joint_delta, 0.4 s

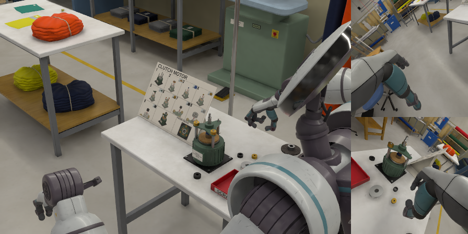R joints 92 86 -84 98 93 -39 -10, 650 -573 903, -2 0 -100, 95 32 -2, 20, tips 24 30 134, 25 87 134, 9 54 93. L joints 40 39 11 121 41 -99 11, 634 436 1001, 0 0 -100, -100 0 0, 119, tips 21 13 152, 30 -130 154, 6 -130 154. Torso joints 469. Base. Camera -319 856 1924, 63 -60 -49, -69 -73 0

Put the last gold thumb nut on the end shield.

R461469422500206601891501t500499499i500501500m500500500 L501500500500500500500500 B500500500
